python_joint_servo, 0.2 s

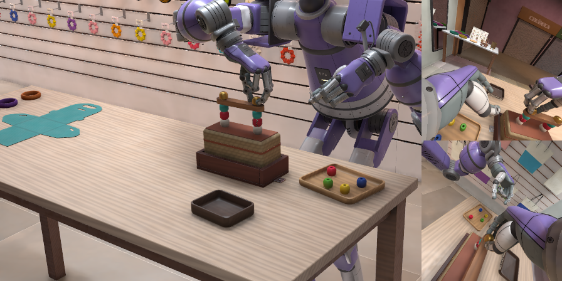R joints 128 10 -77 68 110 -74 -34, 542 108 206, 0 0 -100, -5 100 0, 14, tips 16 32 124, 24 62 125, 6 60 125, -10 42 57. L joints 53 43 19 125 67 -84 65, 513 259 226, 30 -76 -57, -93 -37 0, 22, tips 15 -21 125, 15 -73 125, 6 -44 74, -10 -40 66. Torso joints 327. Base. Camera 1856 1077 736, -71 -60 -36, -63 77 -5
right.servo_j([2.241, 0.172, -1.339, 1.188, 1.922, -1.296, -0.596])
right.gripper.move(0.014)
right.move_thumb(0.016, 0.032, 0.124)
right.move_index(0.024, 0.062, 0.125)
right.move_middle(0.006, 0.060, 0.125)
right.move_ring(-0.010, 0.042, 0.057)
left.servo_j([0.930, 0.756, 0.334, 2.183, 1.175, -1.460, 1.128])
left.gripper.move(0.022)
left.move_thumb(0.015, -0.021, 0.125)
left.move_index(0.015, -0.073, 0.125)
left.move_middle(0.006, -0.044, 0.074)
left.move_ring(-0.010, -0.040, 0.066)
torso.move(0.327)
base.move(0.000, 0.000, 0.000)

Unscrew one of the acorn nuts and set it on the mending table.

right.servo_j([2.241, 0.172, -1.339, 1.189, 1.921, -1.295, -0.595])
right.gripper.move(0.015)
right.move_thumb(0.016, 0.031, 0.124)
right.move_index(0.024, 0.064, 0.125)
right.move_middle(0.006, 0.061, 0.125)
right.move_ring(-0.010, 0.042, 0.056)
left.move_middle(0.006, -0.043, 0.073)
